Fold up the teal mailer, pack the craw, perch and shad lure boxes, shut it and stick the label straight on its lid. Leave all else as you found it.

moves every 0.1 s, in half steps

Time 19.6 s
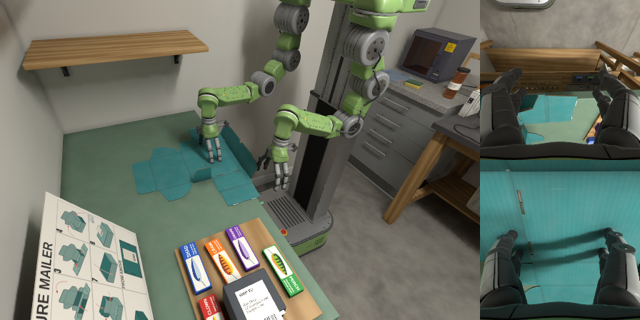C539 R474676483499600499543500410126t518426646i518575647m482574647r482426647e531617534 L538670436487598487543494410119t518568647i518433647m482433647r482567647e613629474

hold
hold
L478502487500502498500
L456504474500504498500
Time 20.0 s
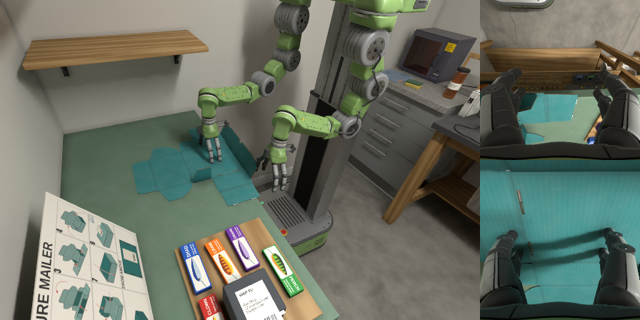C539 R474676483499600499543500410126t518426646i518575647m482574647r482426647e531617534 L535671434488598487542493410120t518568646i518432647m482432646r482568647e611630473

Ri500494502 L441502472
L436498477500502500500
Rt500504502 L436496489501502494500
Rm500497500r500503501 L439496501505500489500
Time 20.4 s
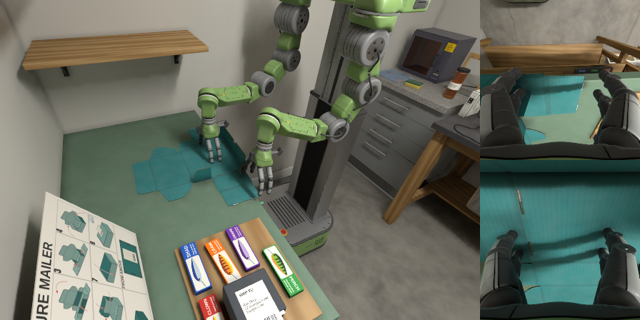C539 R474676483499600499543500410126t518425646i518574647m482574647r482426647e531617534 L521671430491599488540493409120t518568646i518432647m482432647r482568646e597630467

Rt500505502 L443496510506498487500
L448498518506498485500
L449500527506500485500m500499500
L453502537507500489500
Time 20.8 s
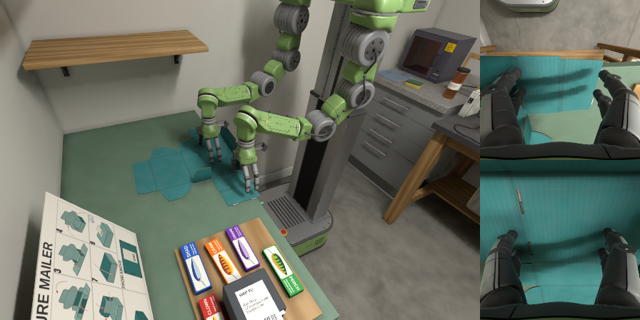C539 R474676483500600500543500410126t518425647i518574646m482574646r482426646e531617534 L510671434502600493540493409119t518568646i518433647m482432647r482568646e582626462

L462504546505498489500
L475508554505498489500
Rm500497502r500504502 L489510552505500489500i500497499
L496508545505500493500
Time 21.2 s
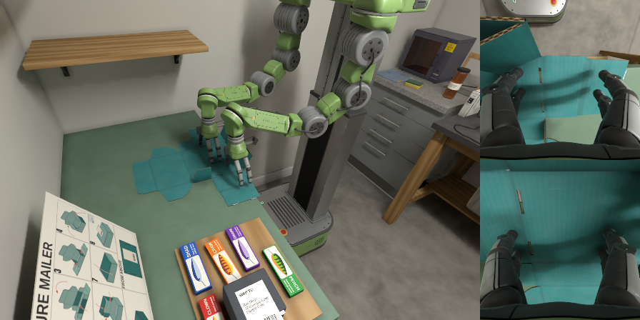C539 R474676483500600500543500410126t518426647i518574646m482574646r482426647e531617534 L506672445510599496540492409118t518568646i518434647m482432647r482568646e574623463

Rm500497502 L483502525504500499500i500496499
R505518507 L466498503503500506500
R503500510500502498500 L458494492504500512500
R500476512t500505501i500494502 L465494493504500516500
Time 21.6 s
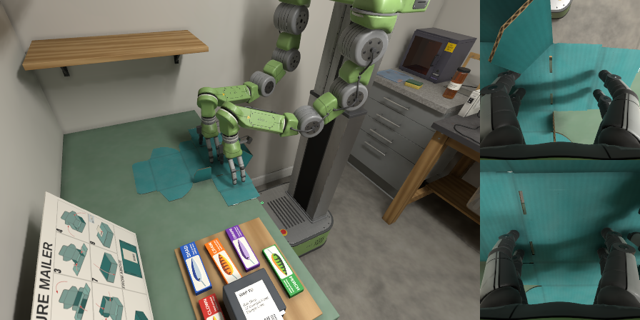C539 R474675484500600500542500409126t518429648i518571648m482573647r482428648e531617534 L498672446505600499541497409122t518568646i518431646m482432647r482568646e570622462

R501444518500502500500r500502500 L491490507504500512500i500501500
R508420525500504502500t500498499i500502499m500501499r500499499 L517488522501500506500
R526414541499502504500t500496499i500504499m500502499r500497499 L521490519
R540420557497500505500t500496499i500504499 L511496508500500502500
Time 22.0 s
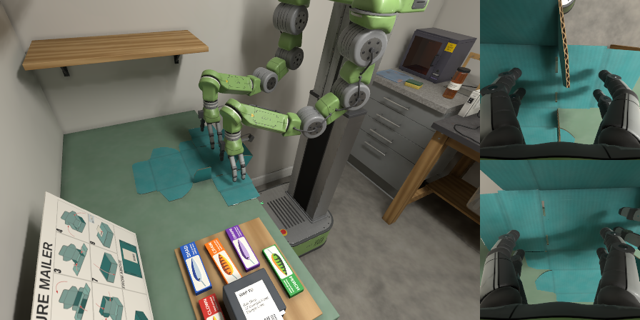C539 R476659490498600499541500409126t518428647i518572647m482573647r482427647e535614538 L500670449500600500541500409120t518568646i518432646m482432647r482568646e574623463

R549440572497500507500i500503499r500498499
R550462582497500510500
R546484593497500510500
R536498600497500508500
